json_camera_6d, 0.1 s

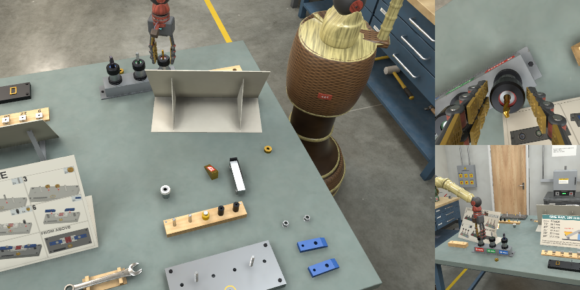R -215 -347 1614, -5 65 76, 99 16 -7, 57. Base. Camera 1146, 4 -64 -76
{"arm": {"position": [-0.215, -0.347, 1.614], "rotation": [0.162, -0.744, 0.649, 0.985, 0.156, -0.066], "gripper": 0.057}, "base": [0.000, 0.000, 0.000]}

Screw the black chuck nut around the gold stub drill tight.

{"arm": {"position": [-0.215, -0.347, 1.614], "rotation": [-0.361, -0.719, 0.594, 0.931, -0.242, 0.272], "gripper": 0.057}, "base": [0.000, 0.000, 0.000]}
